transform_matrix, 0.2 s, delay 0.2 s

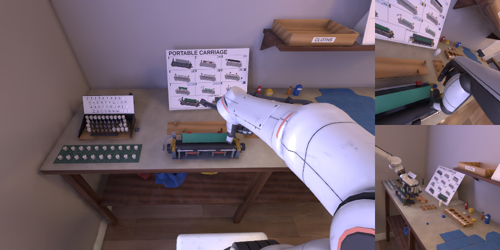R 512 -54 67, 0 0 -100, 76 -64 0, 15, tips 24 43 155, 24 96 157, 9 62 105, -14 57 94, -30 55 85. Base. Camera 22 155 628, 71 -2 -71, -2 -100 0
matrix: 0.644 0.765 -0.002 0.512 0.765 -0.644 0.003 -0.054 0.001 -0.004 -1.000 0.067; gripper: 0.015; thumb: 0.024 0.043 0.155; index: 0.024 0.096 0.157; middle: 0.009 0.062 0.105; ring: -0.014 0.057 0.094; little: -0.030 0.055 0.085
base: 0.000 0.000 0.000

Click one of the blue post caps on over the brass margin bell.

matrix: 0.645 0.765 -0.004 0.516 0.765 -0.645 0.003 -0.055 0.000 -0.005 -1.000 0.067; gripper: 0.010; thumb: 0.024 0.044 0.154; index: 0.024 0.089 0.157; middle: 0.009 0.062 0.106; ring: -0.015 0.057 0.094
